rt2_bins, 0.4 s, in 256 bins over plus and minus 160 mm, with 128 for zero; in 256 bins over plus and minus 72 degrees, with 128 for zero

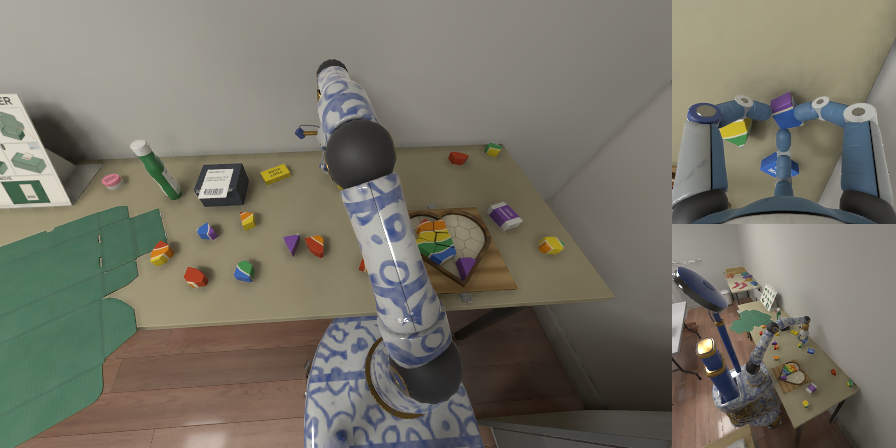R 607 117 26, 0 0 -100, 86 -51 0, 29, tips 0 -24 132, 19 10 133, -19 11 133. Base. Camera 13 147 535, 59 -4 -81, -6 -100 0

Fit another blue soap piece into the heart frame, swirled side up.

0 100 103 165 128 128 138 230 128 128 128 128 128 128 128 128 128 128 128 128
